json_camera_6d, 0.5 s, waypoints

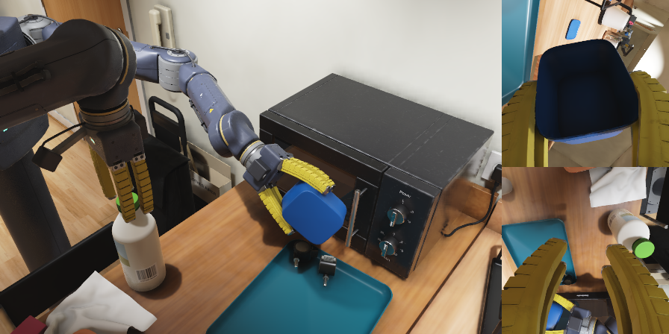R -195 54 677, 1 79 62, -62 -48 62, 45. L 121 86 845, 68 66 -32, 54 -75 -40, 90. Camera 1738, -1 -79 -62
{"right": {"position": [-0.195, 0.054, 0.677], "rotation": [-0.784, 0.386, -0.486, -0.621, -0.480, 0.619], "gripper": 0.045}, "left": {"position": [0.121, 0.086, 0.845], "rotation": [0.500, -0.098, 0.860, 0.536, -0.746, -0.396], "gripper": 0.090}}

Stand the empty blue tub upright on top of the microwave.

{"right": {"position": [-0.195, 0.054, 0.677], "rotation": [-0.784, 0.386, -0.487, -0.621, -0.480, 0.620], "gripper": 0.044}, "left": {"position": [0.138, -0.007, 0.821], "rotation": [0.630, -0.636, 0.446, 0.138, -0.474, -0.870], "gripper": 0.086}}
